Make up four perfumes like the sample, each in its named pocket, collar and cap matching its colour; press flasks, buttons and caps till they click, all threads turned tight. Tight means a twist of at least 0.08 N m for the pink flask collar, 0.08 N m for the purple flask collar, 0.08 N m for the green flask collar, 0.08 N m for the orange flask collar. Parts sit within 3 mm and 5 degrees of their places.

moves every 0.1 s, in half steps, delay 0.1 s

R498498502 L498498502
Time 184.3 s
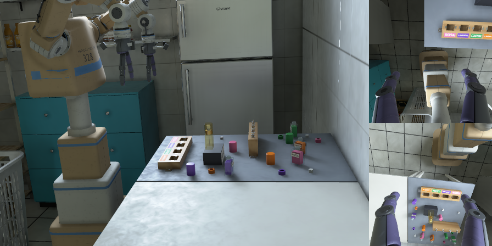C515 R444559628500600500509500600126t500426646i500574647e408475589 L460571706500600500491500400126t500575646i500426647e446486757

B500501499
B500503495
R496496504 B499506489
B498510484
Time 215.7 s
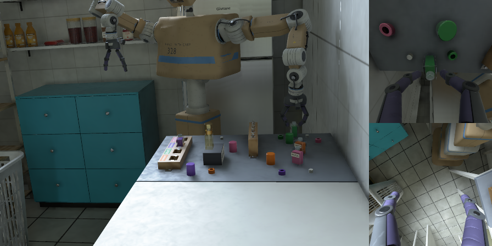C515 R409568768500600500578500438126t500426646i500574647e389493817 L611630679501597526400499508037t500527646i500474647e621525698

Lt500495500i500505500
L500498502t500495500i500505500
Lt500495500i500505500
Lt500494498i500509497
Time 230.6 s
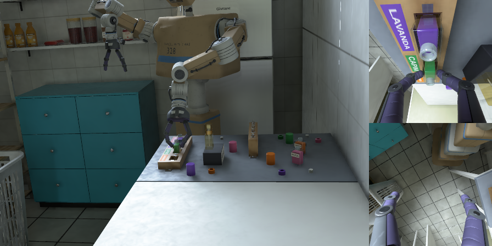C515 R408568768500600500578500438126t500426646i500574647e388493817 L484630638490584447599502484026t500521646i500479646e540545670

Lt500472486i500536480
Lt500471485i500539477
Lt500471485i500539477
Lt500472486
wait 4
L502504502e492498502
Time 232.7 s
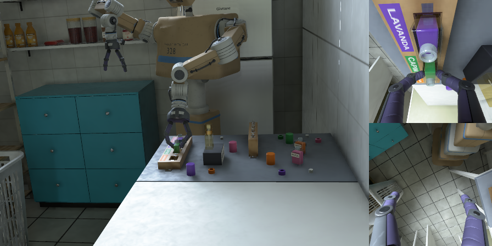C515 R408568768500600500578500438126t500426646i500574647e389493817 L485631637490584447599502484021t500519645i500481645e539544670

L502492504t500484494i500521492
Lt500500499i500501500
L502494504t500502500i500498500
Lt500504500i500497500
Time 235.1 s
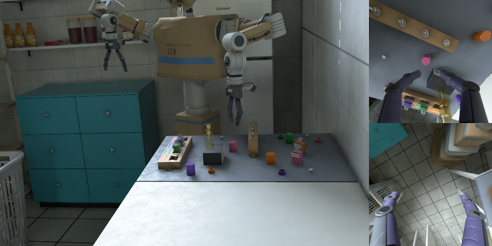C515 R409568768500600500578500438126t500426646i500574647e389493818 L546611642497600500522501402039t500528646i500473647e588524672

L602500486500550474500e506492504
L602500482498550474500e514502506
L602502478496552474500e518506508
L602506476494554474500e526510512
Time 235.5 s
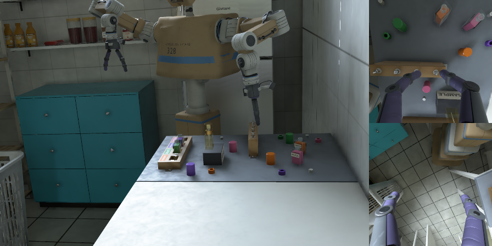C515 R409568768500600500578500438126t500426646i500574647e389493817 L568611638514599498485501401039t500528646i500473647e592522673

L600508472490554474500
L598510470488554474500
L592514470484554476500
L582516470482552478500
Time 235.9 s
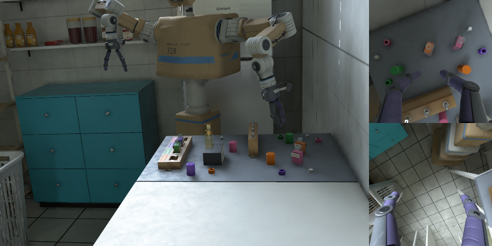C515 R409568768500600500578500438126t500426646i500574647e389493817 L589614631528595484448501414039t500528646i500473647e600525677

L568520474482550480500
L552524480482546484500
L532526490486532490500
L516524498490518494500
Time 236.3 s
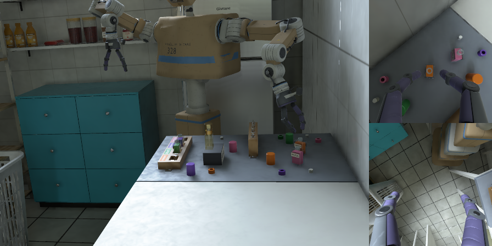C515 R409568768500600500578500438126t500426646i500574647e389493817 L602619625530588464423500436039t500528646i500473647e611531686

L504514500494508496500
hold
hold
hold
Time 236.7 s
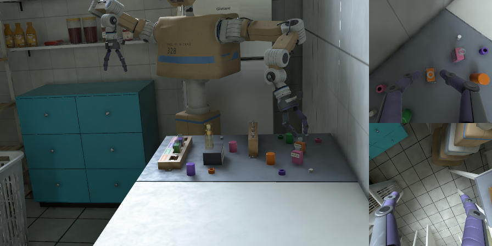C515 R408568768500600500578500438126t500426646i500574647e389493817 L603622625530587460420500441039t500528646i500473647e613533688

hold
hold
L498494504
L496494502
hold
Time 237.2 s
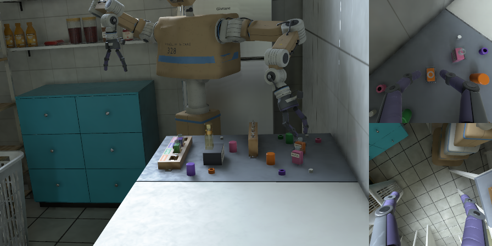C515 R409568768500600500578500438126t500426646i500574647e389493817 L603622625530587460420500441039t500528646i500473647e613533688

hold
hold
L502504504500498500500
L502512506500496500500
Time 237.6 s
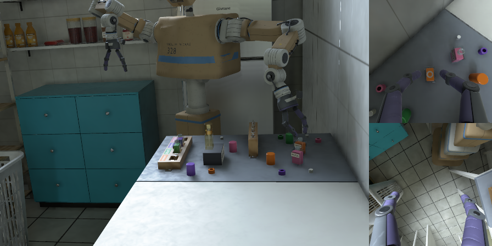C515 R409568768500600500578500438126t500426646i500574647e389493817 L602622625530587460420500440039t500528646i500473647e613533688

L502520506
L500526504
L500532502
L500536502t500496501i500506500e484510488
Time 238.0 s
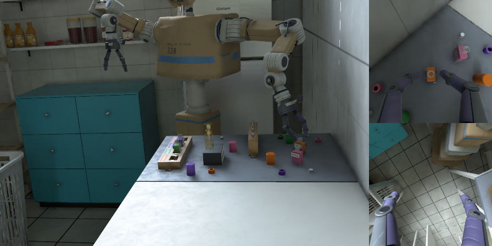C515 R409568768500600500578500438126t500426646i500574647e389493817 L603626625531587461421500439039t500528646i500473647e611533686

L500526504
L500512504t500495500i500506500
L498500502t500494500i500506500
Lt500494500i500506500
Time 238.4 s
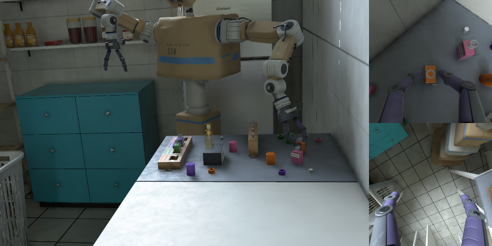C515 R409568768500600500578500438126t500426646i500574647e389493818 L603632625531587461421500439029t500524646i500478647e608534684

Lt500497500i500501500
Lt500489496i500517494
Lt500479490i500532484
Lt500471484i500543474
Lt500472485
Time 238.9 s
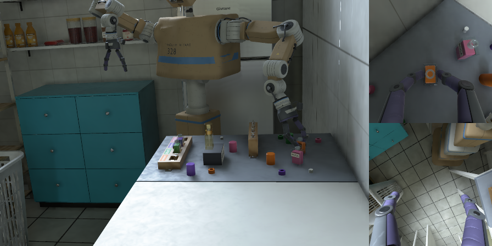C515 R409568768500600500578500438126t500426646i500574647e389493817 L603633625531587460421500439022t500519646i500481647e608534684

Lt500472485i500543474
L500492502
L496476500t500473486
L490456496500504500500
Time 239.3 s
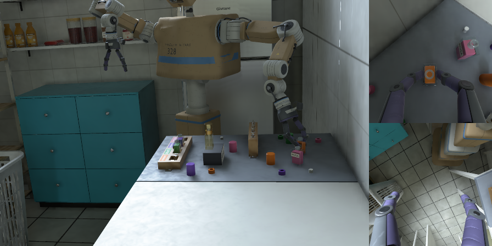C515 R409568768500600500578500438126t500426646i500574647e389493818 L603633625531587460421500439021t500518645i500481647e608534684

L474438486500510500500
L456428476500516500500
L432434466500518500500
Re498500496 L418446462500520500500e458486464
